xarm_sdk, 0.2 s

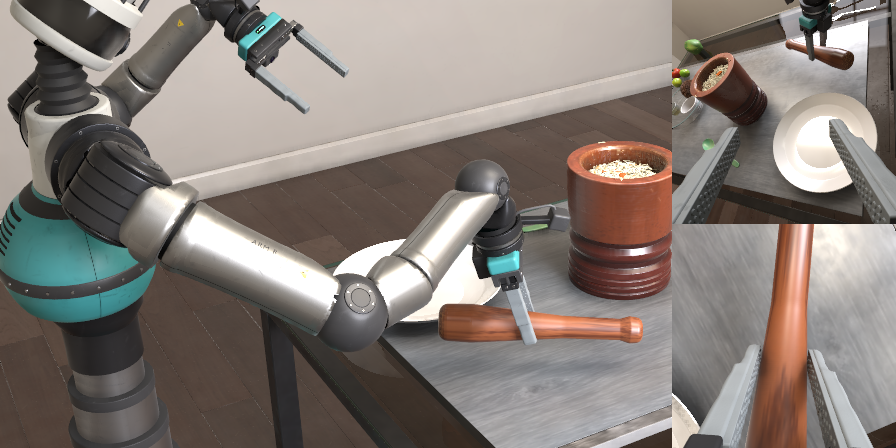R 537 -217 72, 28 -3 -96, -53 -84 -13, 41. L 420 172 330, 47 -70 -54, -88 -29 -38, 80. Camera -196 -1341 878, 34 83 -43, 91 -41 -7
right.set_servo_cartesian([537.3, -216.7, 72.5, -172.5, -14.6, -34.4])
right.set_gripper_position(435)
left.set_servo_cartesian([419.6, 171.6, 330.2, -144.9, -48.4, -99.2])
left.set_gripper_position(850)

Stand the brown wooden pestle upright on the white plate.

right.set_servo_cartesian([537.1, -215.9, 74.2, -172.5, -14.9, -33.7])
right.set_gripper_position(16)
left.set_servo_cartesian([419.5, 171.6, 330.2, -144.9, -48.4, -99.2])
